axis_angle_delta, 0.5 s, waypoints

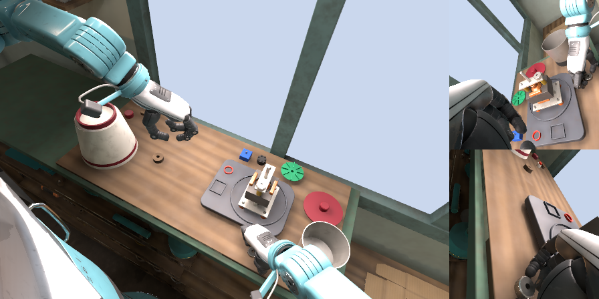R 404 -184 8, 0 1 -100, 47 88 1, 19, tips 16 23 106, 17 71 107, 6 44 74. L 405 64 235, 0 0 -100, -67 75 0, 4, tips 17 -33 106, 18 -61 108, 6 -43 74. Base. Camera 165 -236 657, 53 37 -76, 63 -78 7

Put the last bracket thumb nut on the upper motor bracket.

right position: 0.0 0.0 0.0; rotation: -0.35 0.07 -0.94 0.7; gripper: 0.9; thumb: 0.1 0.5 0.0; index: 0.1 -1.0 0.0; middle: 0.0 0.0 0.0
left position: 0.0 0.0 0.0; gripper: 0.5; thumb: 0.0 0.0 0.0; index: 0.0 0.0 0.0; middle: 0.0 0.0 0.0
base: 0.0 0.0 0.0
